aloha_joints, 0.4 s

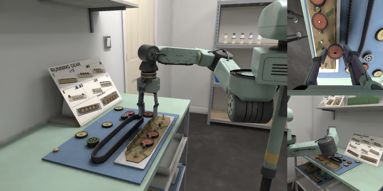R joints 77 103 -73 123 -70 96 -41, 596 -84 87, 1 -1 -100, 100 1 1, 47. Torso joints 618. Base. Camera 302 706 417, 35 -89 -29, -93 -37 -1
[1.347, 1.806, -1.272, 2.152, -1.223, 1.679, -0.719, 0.39, 0.618, 0.000, 0.000, 0.000]

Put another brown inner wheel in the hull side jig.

[1.408, 1.787, -1.255, 2.323, -1.199, 1.645, -0.614, 0.32, 0.618, 0.000, 0.000, 0.000]
